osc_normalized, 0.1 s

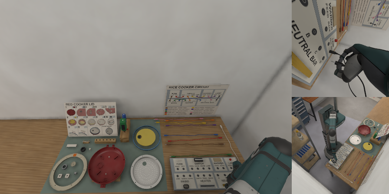R 421 -420 86, 1 -81 -58, 100 1 0, 1, tips 18 35 107, 21 55 108, 7 45 63. Base. Camera 24 181 1026, 74 8 -66, 10 -99 0

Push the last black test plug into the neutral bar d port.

[-0.001, 0.003, -0.041, 0.000, 0.000, 0.000, 1.00, 0.000, 0.000, 0.000, 0.000, 0.000, 0.000, 0.000, 0.000, 0.000, 0.000, 0.000, 0.000]
